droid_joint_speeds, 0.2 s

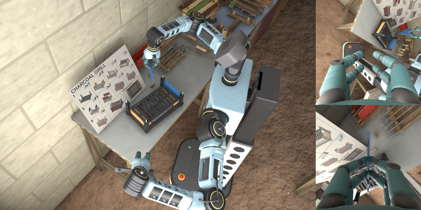R joints 91 42 -76 107 -93 103 32, 469 -151 1017, 13 -3 -99, -85 -53 -9, 0, tips 19 -5 129, 19 7 130, -19 6 130, -19 -6 129. L joints 121 109 -90 102 -51 111 -68, 302 433 1100, 12 -63 -77, 14 -76 64, 20, tips 19 18 131, 19 -18 131, -19 -18 131, -19 18 131. Torso joints 661. Base. Camera 142 840 2157, 15 -54 -83, -95 -31 3

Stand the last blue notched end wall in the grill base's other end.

[0.09, -0.76, -0.08, -0.39, 0.00, 0.03, -0.07, 1.00, 0.000, 0.000, 0.000, 0.000, 0.000, 0.000, 0.000, 0.000, 0.000, 0.000, 0.000, 0.000, 0.00, 0.00, 0.00, 0.00, 0.00, 0.00, 0.00, 0.82, 0.000, 0.000, 0.000, 0.000, 0.000, 0.000, 0.000, 0.000, 0.000, 0.000, 0.000, 0.000, -0.001, 0.000, 0.000, 0.00]
